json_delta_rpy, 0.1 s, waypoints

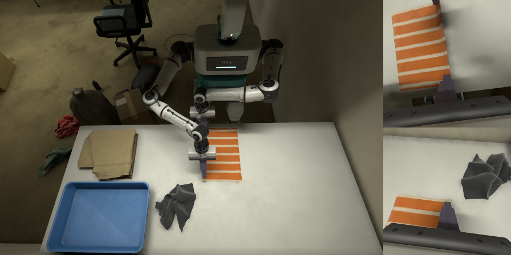R 635 -112 860, 46 7 -88, 0 -100 -8, 0. L 376 -111 861, 20 7 -98, 0 -100 -7, 0. Base. Camera 911 -115 1869, -48 -6 -88, -3 100 -5

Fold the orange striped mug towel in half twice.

{"right": {"position": {"x": 0.0, "y": 2.9, "z": -16.1}, "rotation": {"roll": -4.2, "pitch": 0.2, "yaw": 0.0}}, "left": {"position": {"x": 0.1, "y": 2.1, "z": -15.5}, "rotation": {"roll": -4.2, "pitch": 0.2, "yaw": 0.0}}}
